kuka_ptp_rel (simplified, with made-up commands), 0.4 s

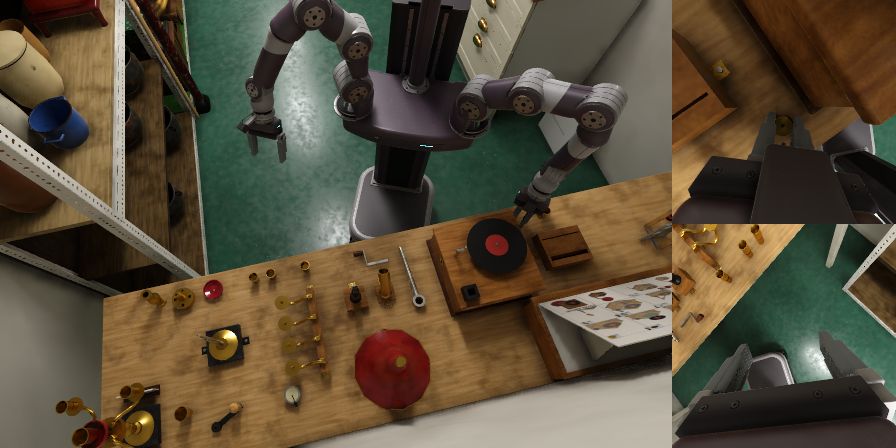R joints 62 0 28 120 50 32 85, 287 -420 233, 43 5 -90, -15 -98 -13, 94. L joints 66 50 11 123 -77 -26 -10, 270 424 34, 40 -15 -91, -34 -94 0, 25. Torso joints 720. Base. Camera 919 -3 1289, -38 -13 -92, -22 97 -5

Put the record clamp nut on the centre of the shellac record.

R: PTP_REL {A1 -0.07, A2 -0.05, A3 -0.02, A4 0.05, A5 -0.02, A6 -0.03, A7 0.08}
L: PTP_REL {A1 -1.87, A2 -11.01, A3 0.90, A4 4.63, A5 11.68, A6 4.25, A7 -0.55}
L: GRIP(0.0)
